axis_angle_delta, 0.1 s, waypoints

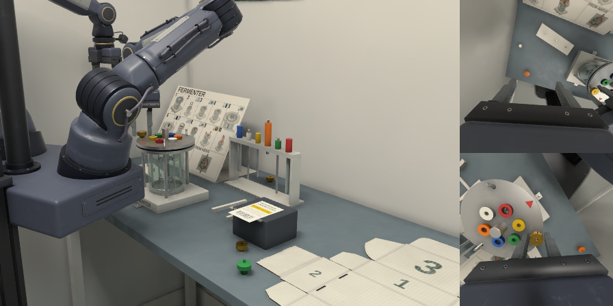R 368 -31 963, 0 0 -100, -60 80 0, 33. L 462 185 1072, 0 0 -100, -13 -99 0, 82. Base. Camera -710 -932 1290, 84 47 -27, 49 -87 0

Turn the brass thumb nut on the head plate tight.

right position: 0.0 0.0 0.0; rotation: 0.00 0.00 1.00 27.0; gripper: 0.0
left position: 0.0 0.0 0.0
base: 0.0 0.0 0.0
